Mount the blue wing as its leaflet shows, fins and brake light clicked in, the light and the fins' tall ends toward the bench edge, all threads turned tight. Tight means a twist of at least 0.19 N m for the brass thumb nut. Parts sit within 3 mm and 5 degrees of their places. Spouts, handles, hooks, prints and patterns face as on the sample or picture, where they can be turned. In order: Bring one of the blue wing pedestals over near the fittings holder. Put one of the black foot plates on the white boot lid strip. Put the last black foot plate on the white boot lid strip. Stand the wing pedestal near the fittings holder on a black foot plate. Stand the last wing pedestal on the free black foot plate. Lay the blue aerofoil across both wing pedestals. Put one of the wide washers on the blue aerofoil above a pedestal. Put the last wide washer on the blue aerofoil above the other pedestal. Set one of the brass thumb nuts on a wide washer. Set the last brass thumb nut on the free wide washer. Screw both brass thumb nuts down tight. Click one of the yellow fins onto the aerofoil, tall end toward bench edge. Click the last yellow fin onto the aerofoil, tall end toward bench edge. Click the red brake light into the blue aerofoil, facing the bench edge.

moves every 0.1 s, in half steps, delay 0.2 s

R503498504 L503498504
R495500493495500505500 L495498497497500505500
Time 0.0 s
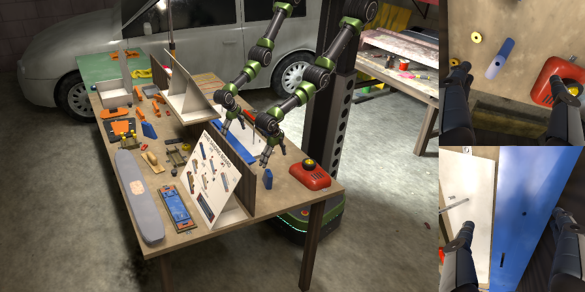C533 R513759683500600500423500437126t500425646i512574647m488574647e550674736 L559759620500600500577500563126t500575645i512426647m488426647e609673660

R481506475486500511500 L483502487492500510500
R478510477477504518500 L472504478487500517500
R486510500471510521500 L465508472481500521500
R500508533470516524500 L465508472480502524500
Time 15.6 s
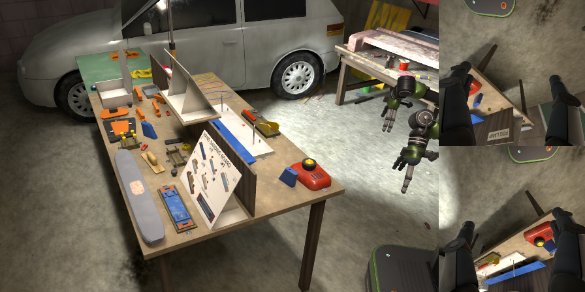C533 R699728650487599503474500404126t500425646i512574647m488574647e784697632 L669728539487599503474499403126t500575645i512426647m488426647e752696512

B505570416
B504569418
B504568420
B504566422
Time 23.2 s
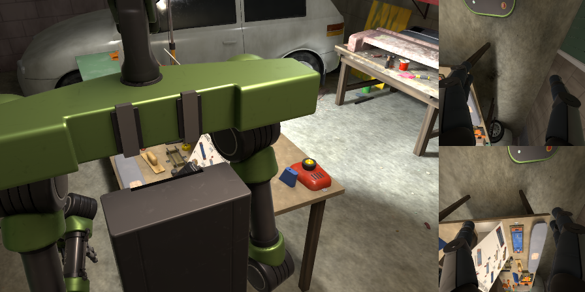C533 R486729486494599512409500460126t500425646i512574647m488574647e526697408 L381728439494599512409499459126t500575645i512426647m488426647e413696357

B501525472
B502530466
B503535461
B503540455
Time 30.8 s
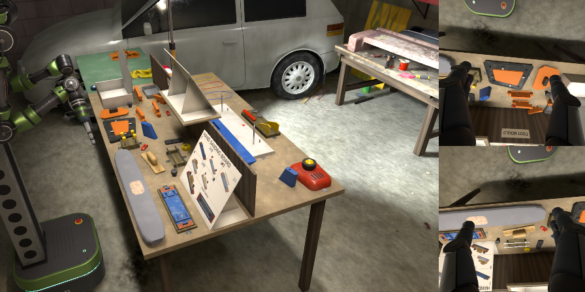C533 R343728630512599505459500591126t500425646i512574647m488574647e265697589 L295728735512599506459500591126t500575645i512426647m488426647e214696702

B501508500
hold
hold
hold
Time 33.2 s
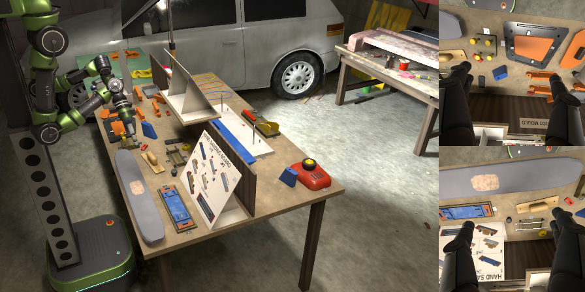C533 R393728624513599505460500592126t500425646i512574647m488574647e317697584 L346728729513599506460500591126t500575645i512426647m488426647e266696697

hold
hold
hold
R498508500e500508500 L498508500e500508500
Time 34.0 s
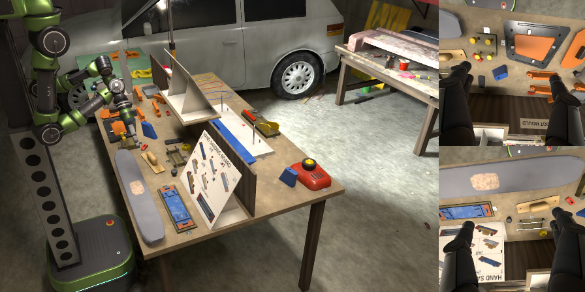C533 R394730624512599505460500592126t500425646i512574647m488574647e317698584 L348729729512599506459500591126t500575645i512426647m488426647e266697697

R498548498e500554500 L498548498e502554500
R498530500 L498530500
hold
hold
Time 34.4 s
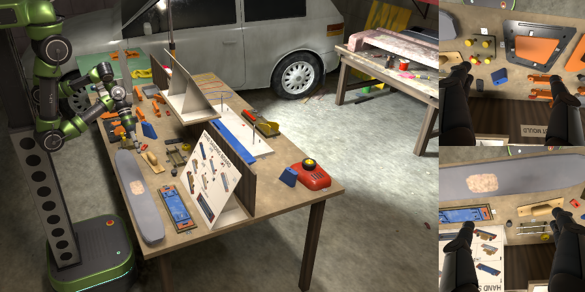C533 R395738624512599505460500592126t500425646i512574647m488574647e317706584 L348738729512599506459500591126t500575645i512426647m488426647e266706697

hold
hold
hold
hold
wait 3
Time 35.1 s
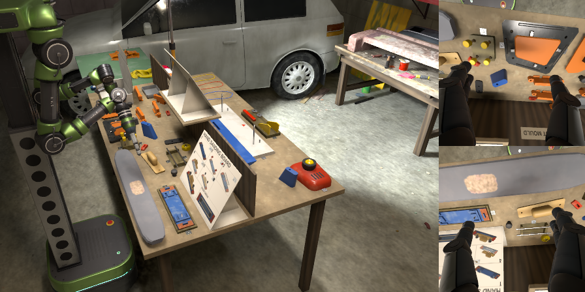C533 R395740624512599505460500592126t500425646i512574647m488574647e317708584 L348740729512599506460500591126t500575645i512426647m488426647e266708697

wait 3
L506504499500504500500t500497500i500504500m500504500
L514510502500510502500t500488500i500512500m500512500
L525516502498518502500t500488500i500512500m500512500
L533522504498524502500t500489500i500511500m500511500
L541526503499530504500t500489500i500511500m500511500
L547530504499534504500t500489500i500511500m500511500
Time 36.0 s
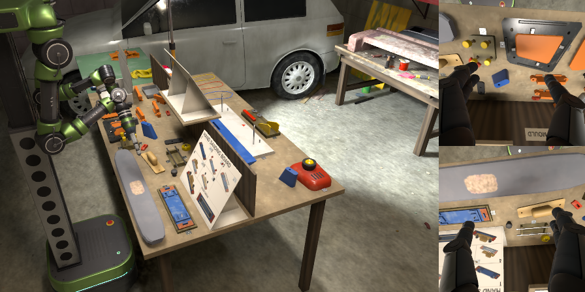C533 R394740624512599505460500592126t500425646i512574647m488574647e317708584 L350742729512599505465499594109t500564646i512438647m488438647e267708698

L549532504499536504500t500489500i500511500m500511500
L550532506499536504500t500489499i500511499m500511499
L550532506499536504500t500489496i500511495m500511495
L548532506501536504500t500489491i500512490m500512490
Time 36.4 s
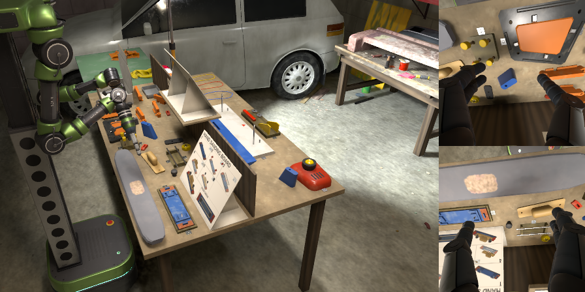C533 R395740624512599505460500592126t500425646i512574647m488574647e317708584 L358746730509600502483500599085t500552646i512450647m488450647e272709698

L550532506501536504500t500486485i500513485m500513485
L549532504501536504500t500491491i500506494m500506494
L549532504500536502500t500492498i500504499m500504499
L549532504501536504500t500499497i500501497m500501497
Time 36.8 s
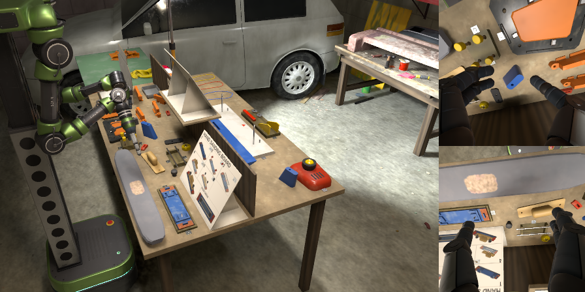C533 R395740624512599505460500592126t500425646i512574647m488574647e317708584 L366752730507600500503500600052t500536635i512466635m488466635e277711699

L549532504501536504500t500495498i500504498m500504498
L550532506501536504500t500486493i500510496m500510496
L550532506501536504500t500500498i500500498m500500498
L549532504501536504500i500499498m500499498
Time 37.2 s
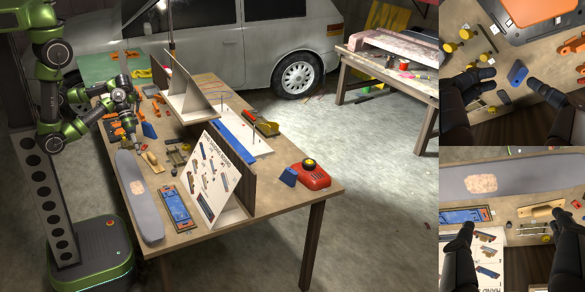C533 R395740624512599505460500592126t500425646i512574647m488574647e317708584 L374757731504600499523500597044t500531632i512469633m488469633e282711699

L549532504503536504500
L547532504502534502500
L543538505502530502500
L535542502500526502500
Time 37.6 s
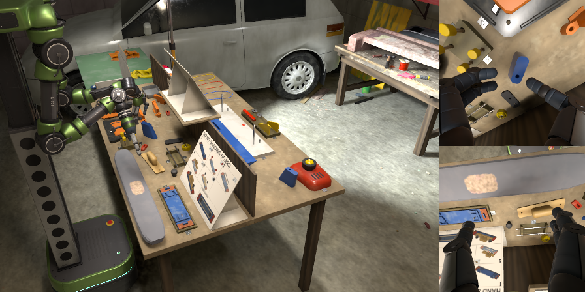C533 R395740624512599505460500592126t500425646i512574647m488574647e317708584 L382763732501600499542500591044t500531630i512470631m488470631e289712701

L523544502500518502500
L512540500
L504526499
L500512500
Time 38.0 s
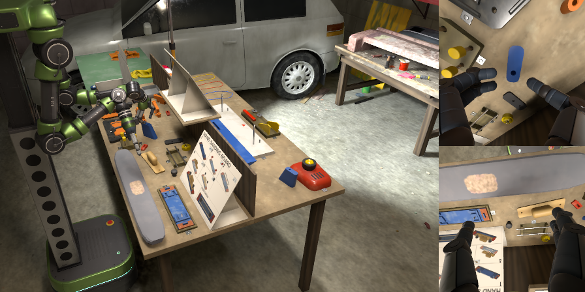C533 R395740624512599505460500592126t500425646i512574647m488574647e317708584 L388769732499600500554501584045t500532630i512470631m488470631e293712701

hold
hold
hold
L498512500
L498524500
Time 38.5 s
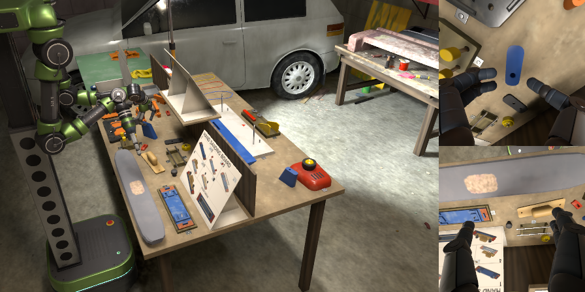C533 R395740624512599505460500592126t500425646i512574647m488574647e317708584 L388772732499600500555501584045t500532630i512470631m488470631e294712702

L498534500502502498500
L498538500
L498538500
L498536500
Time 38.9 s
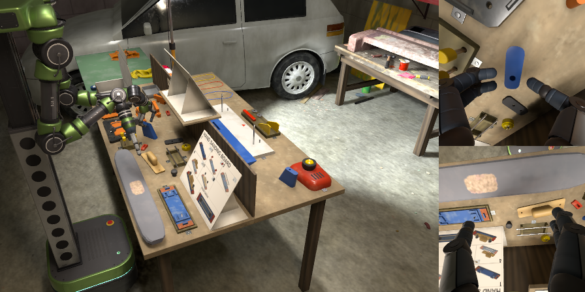C533 R395740624512599505460500592126t500425646i512574647m488574647e317708584 L388775733500600500555500584045t500532630i512470631m488470631e294712702

L498524500
hold
hold
hold
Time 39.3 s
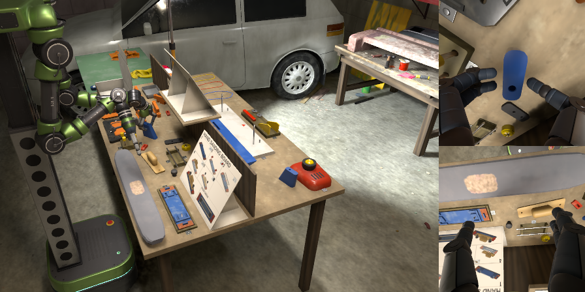C533 R395740624512599505460500592126t500425646i512574647m488574647e317708584 L388781733500600500555500583045t500532630i512470631m488470631e295712702

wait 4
L498498498
hold
hold
Lt500494500i500505500m500505500
L498498500
Li500505500m500505500
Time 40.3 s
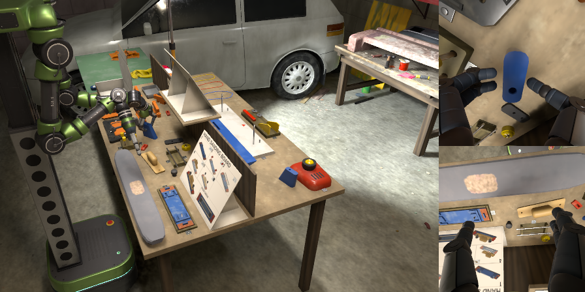C533 R395740624512599505460500592126t500425646i512574647m488574647e317708584 L388781733500600500555499583045t500531630i512470631m488470631e294712702

Lt500494500i500505500m500505500
Lt500494500i500505500m500505500
Lt500494500i500505500m500505500
Lt500494500i500505500m500505500
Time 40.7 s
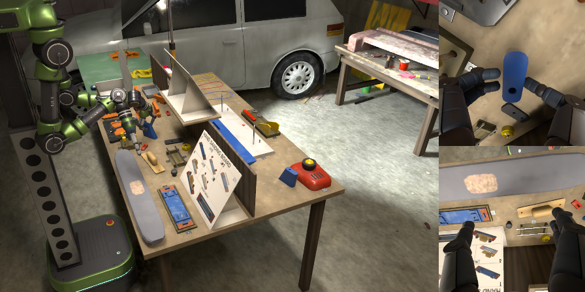C533 R395740624512599505460500592126t500425646i512574647m488574647e317708584 L388781733500600500555499583031t500524630i512476631m488476631e294712702

Lt500500499i500505500m500505500
Lt500498498i500502499m500502499
Lt500494496i500504498m500504498
Lt500489494i500505497m500505497
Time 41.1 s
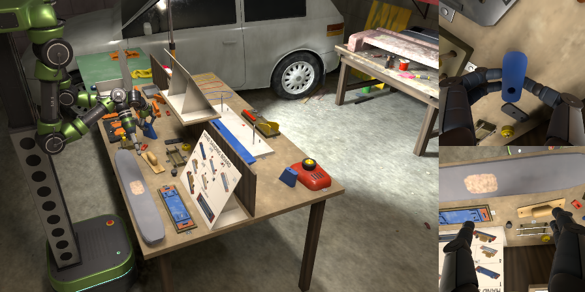C533 R395740624512599505460500592126t500425646i512574647m488574647e317708584 L388781733500600500555499583024t500521630i512480631m488480631e294712702

Lt500488494i500506497m500506497
L498492498i500507497m500507497
L498478498t500491496
L498464498
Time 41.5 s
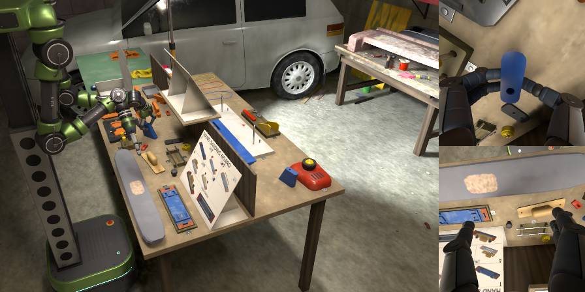C533 R395740624512599505460500592126t500425646i512574647m488574647e317708584 L388781733500600500555500583022t500519628i512480631m488480631e294712702

L500454500i500508496m500508496
L500456500
hold
L498484500
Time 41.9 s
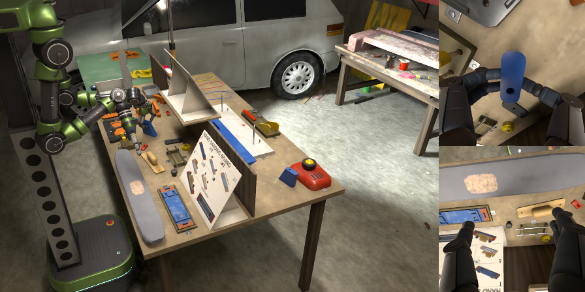C533 R395740624512599505460500592126t500425646i512574647m488574647e317708584 L388776733500600500555499583022t500519629i512480631m488480631e294712701

hold
hold
hold
hold
hold
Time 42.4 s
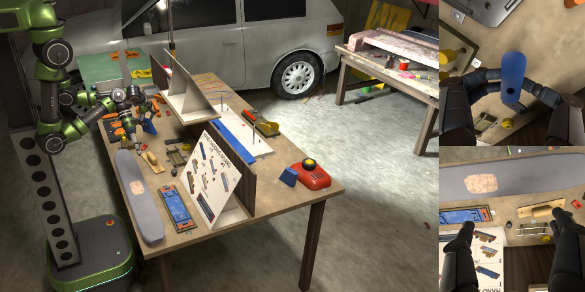C533 R395740624512599505460500592126t500425646i512574647m488574647e317708584 L388774733500600500555499583022t500519629i512480630m488480630e294712701

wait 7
R501504508502496498500t500504500i500496500m500496500 L487488498500492498500
R506510521504492497500t500512500i500488500m500488500 L475478496500484498500
R512516536505486495500 L459464495497474496500
R516522548507482495500t500511499i500489499m500489499 L446454495497466496500
R522528559509478492500t500511499i500490499m500490499 L440446494497458494500
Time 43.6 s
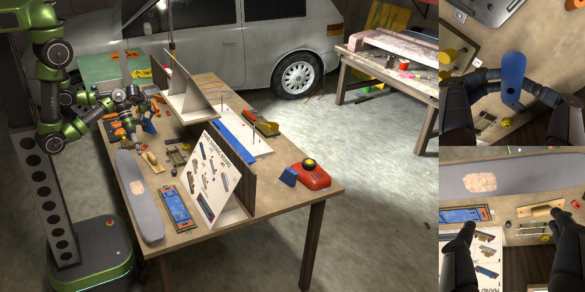C533 R395741625513599506458500591122t500430646i512569647m488569647e317708584 L387773733501600500553499585022t500519629i512480630m488480630e292712701

R526532569511474492500t500511500i500489500m500489500 L434444493497456494500
R529534574513472492500t500512500i500488500m500488500 L434442491499454494500
R529534576513470492500t500513500i500487500m500487500 L432442492499454494500
R529534576515470491500t500512500i500488500m500488500 L432442492499454496500
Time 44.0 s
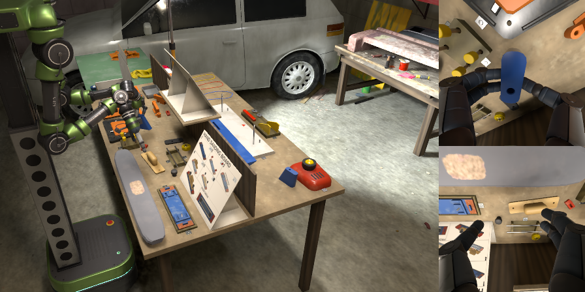C533 R399745634515598512449498586093t500444645i512555646m488555646e320709585 L378765732504600499534499594022t500519629i512480630m488480630e285711700

R527534576515470493500t500512500i500488500m500488500 L432440492499454494500
R527534576515470493500t500512500i500488500m500488500 L432440492499454494500
R529534576515470493500t500512500i500488500m500488500 L432442492501454494500
R529536576513472494500t500512500i500488500m500488500 L432442494501452496500
